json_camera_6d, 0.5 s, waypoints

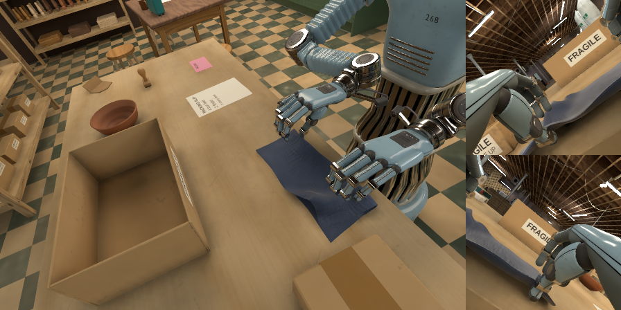R 165 -55 633, -26 79 56, -87 6 -48, 39, tips 16 62 129, 25 119 127, 6 115 128, -11 115 123, -28 117 108. L 243 63 506, -26 78 56, 88 -6 48, 38, tips 16 -62 128, 26 -118 127, 7 -117 127, -11 -118 123, -28 -120 107. Camera 481, -18 -67 -72
{"right": {"position": [0.165, -0.055, 0.633], "rotation": [0.412, 0.614, -0.673, -0.873, 0.056, -0.484], "gripper": 0.039, "thumb": [0.016, 0.062, 0.129], "index": [0.025, 0.119, 0.127], "middle": [0.006, 0.115, 0.128], "ring": [-0.011, 0.115, 0.123], "little": [-0.028, 0.117, 0.108]}, "left": {"position": [0.243, 0.063, 0.506], "rotation": [-0.408, -0.617, 0.673, 0.876, -0.057, 0.479], "gripper": 0.038, "thumb": [0.016, -0.062, 0.128], "index": [0.026, -0.118, 0.127], "middle": [0.007, -0.117, 0.127], "ring": [-0.011, -0.118, 0.123], "little": [-0.028, -0.120, 0.107]}}

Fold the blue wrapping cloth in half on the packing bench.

{"right": {"position": [0.171, -0.060, 0.632], "rotation": [0.413, 0.618, -0.669, -0.896, 0.141, -0.422], "gripper": 0.044, "thumb": [0.016, 0.057, 0.127], "index": [0.024, 0.120, 0.127], "middle": [0.006, 0.120, 0.127], "ring": [-0.011, 0.121, 0.123], "little": [-0.027, 0.124, 0.106]}, "left": {"position": [0.247, 0.057, 0.503], "rotation": [-0.408, -0.618, 0.672, 0.897, -0.133, 0.422], "gripper": 0.037, "thumb": [0.017, -0.059, 0.125], "index": [0.025, -0.121, 0.127], "middle": [0.007, -0.121, 0.127], "ring": [-0.011, -0.121, 0.123], "little": [-0.028, -0.124, 0.106]}}
